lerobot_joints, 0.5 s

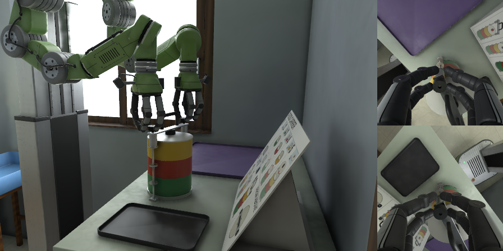R joints -1 -27 77 64 117 152 -31, 450 -190 227, 0 0 -100, -86 52 0, 3, tips 19 -12 144, 18 7 142, -18 19 146, -18 -19 146. L joints -25 -6 74 41 127 139 -59, 489 4 228, 0 0 -100, 86 -52 0, 8, tips 18 14 144, 18 -10 143, -18 -20 146, -18 19 146. Torso joints 830. Base. Camera 878 -874 384, -40 90 -19, 91 40 1
{"right_j1.pos": -1.4, "right_j2.pos": -27.0, "right_j3.pos": 77.0, "right_j4.pos": 64.3, "right_j5.pos": 116.5, "right_j6.pos": 151.9, "right_j7.pos": -31.1, "right_grip.pos": 3, "right_thumb_x.pos": 18.7, "right_thumb_y.pos": -11.9, "right_thumb_z.pos": 143.6, "right_index_x.pos": 18.4, "right_index_y.pos": 7.3, "right_index_z.pos": 142.4, "right_middle_x.pos": -18.4, "right_middle_y.pos": 19.4, "right_middle_z.pos": 146.3, "right_ring_x.pos": -18.4, "right_ring_y.pos": -18.9, "right_ring_z.pos": 145.9, "left_j1.pos": -25.5, "left_j2.pos": -6.5, "left_j3.pos": 73.9, "left_j4.pos": 40.9, "left_j5.pos": 126.5, "left_j6.pos": 139.0, "left_j7.pos": -58.9, "left_grip.pos": 6, "left_thumb_x.pos": 18.2, "left_thumb_y.pos": 13.9, "left_thumb_z.pos": 143.7, "left_index_x.pos": 18.4, "left_index_y.pos": -9.6, "left_index_z.pos": 142.8, "left_middle_x.pos": -18.4, "left_middle_y.pos": -19.5, "left_middle_z.pos": 145.8, "left_ring_x.pos": -18.4, "left_ring_y.pos": 18.8, "left_ring_z.pos": 145.7, "t1.pos": 830.2, "forward.pos": 0.0, "left.pos": 0.0, "turn_left.pos": 0.0}

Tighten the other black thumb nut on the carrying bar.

{"right_j1.pos": -2.7, "right_j2.pos": -25.1, "right_j3.pos": 71.0, "right_j4.pos": 71.0, "right_j5.pos": 109.9, "right_j6.pos": 159.4, "right_j7.pos": -3.3, "right_grip.pos": 17, "right_thumb_x.pos": 18.7, "right_thumb_y.pos": -20.7, "right_thumb_z.pos": 146.2, "right_index_x.pos": 18.4, "right_index_y.pos": 20.1, "right_index_z.pos": 146.0, "right_middle_x.pos": -18.4, "right_middle_y.pos": 19.9, "right_middle_z.pos": 145.8, "right_ring_x.pos": -18.4, "right_ring_y.pos": -20.1, "right_ring_z.pos": 145.9, "left_j1.pos": -25.8, "left_j2.pos": -4.8, "left_j3.pos": 76.5, "left_j4.pos": 34.4, "left_j5.pos": 130.0, "left_j6.pos": 134.4, "left_j7.pos": -88.4, "left_grip.pos": 18, "left_thumb_x.pos": 18.2, "left_thumb_y.pos": 21.1, "left_thumb_z.pos": 146.2, "left_index_x.pos": 18.4, "left_index_y.pos": -20.8, "left_index_z.pos": 146.3, "left_middle_x.pos": -18.4, "left_middle_y.pos": -20.3, "left_middle_z.pos": 146.0, "left_ring_x.pos": -18.4, "left_ring_y.pos": 20.2, "left_ring_z.pos": 145.6, "t1.pos": 830.0, "forward.pos": 0.1, "left.pos": 0.1, "turn_left.pos": 0.0}
